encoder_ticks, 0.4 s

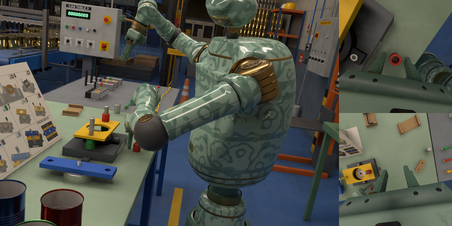R joints 128 75 -89 129 -129 127 24, 396 -341 303, 34 -10 -94, -28 -96 0, 42. L joints 68 13 -86 113 -151 96 -16, 332 -72 23, 3 -32 -95, -100 -9 0, 48. Torso joints 323. Base. Camera 466 1118 470, -19 -95 -25, -98 16 13
3502,2902,1036,3516,579,3491,2326,42,2826,2191,1068,3338,334,3143,1867,48,323,0,0,2048

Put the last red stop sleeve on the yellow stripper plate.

3502,2902,1036,3516,579,3491,2326,42,2826,2190,1068,3336,335,3143,1866,9,323,0,0,2048
